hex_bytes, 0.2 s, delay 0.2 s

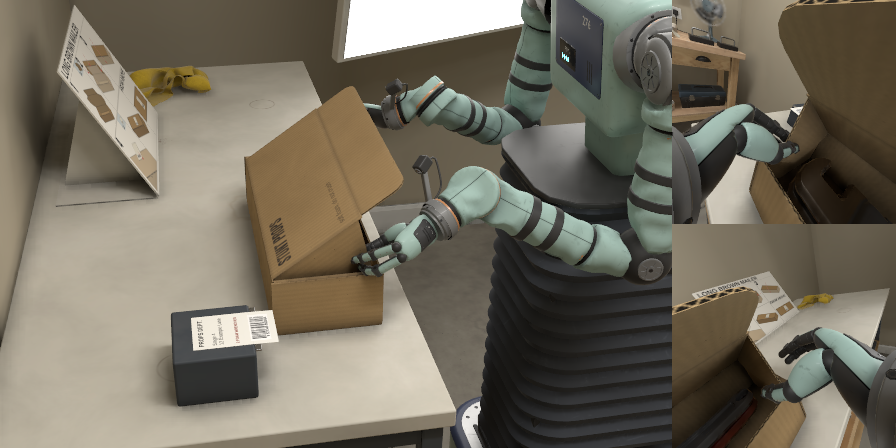R -17 694 1569, -77 47 -44, -50 0 87, 45, tips 13 11 105, 18 69 105, 4 69 106. L 34 707 1158, -88 46 12, 14 0 99, 0, tips 17 -35 104, 17 -46 106, 1 -42 104. Base. Camera 818, 0 49 87, 100 0 0

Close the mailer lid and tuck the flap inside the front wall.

8048E0797A508366E10007FF7787C28018917BC7FF8877CA802805801800800800FFF7FF7F07F28008008007FE8167FD800800800
